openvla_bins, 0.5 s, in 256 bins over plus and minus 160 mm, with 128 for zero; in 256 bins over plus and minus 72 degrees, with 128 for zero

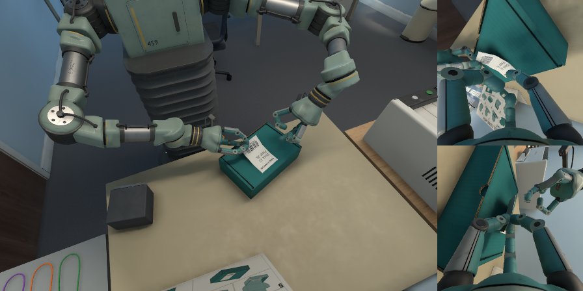R 87 -4 723, 96 15 24, 25 -4 -97, 0, tips 0 -8 146, 5 4 146, -6 4 146. L 210 -25 708, -47 67 57, 80 6 60, 9, tips 0 0 147, 16 -9 108, -17 -9 109. Base. Camera 704, -7 -58 -81

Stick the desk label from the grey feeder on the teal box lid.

129 128 129 128 128 129 2 128 128 128 128 128 128 128 128 128 97 164 120 128 129 131 17 128 128 128 128 128 128 128 128 128 128 128 128
